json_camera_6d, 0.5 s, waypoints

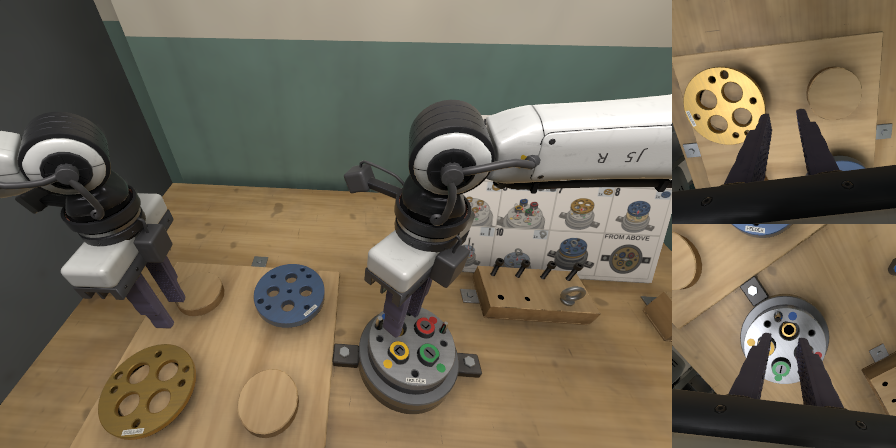R 92 127 434, 0 73 68, 72 -48 51, 32. L -248 124 467, 0 73 68, 4 -68 73, 32. Base. Camera 502, 0 -73 -68
{"right": {"position": [0.092, 0.127, 0.434], "rotation": [-0.698, -0.489, 0.523, 0.716, -0.477, 0.509], "gripper": 0.032}, "left": {"position": [-0.248, 0.124, 0.467], "rotation": [-0.999, -0.030, 0.030, 0.043, -0.682, 0.730], "gripper": 0.032}, "base": [0.000, 0.000, 0.000]}

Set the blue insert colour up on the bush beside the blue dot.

{"right": {"position": [0.106, 0.070, 0.550], "rotation": [0.263, -0.660, 0.704, 0.965, 0.181, -0.191], "gripper": 0.042}, "left": {"position": [-0.248, 0.124, 0.468], "rotation": [-0.999, -0.030, 0.031, 0.043, -0.682, 0.730], "gripper": 0.032}, "base": [0.000, 0.000, 0.000]}
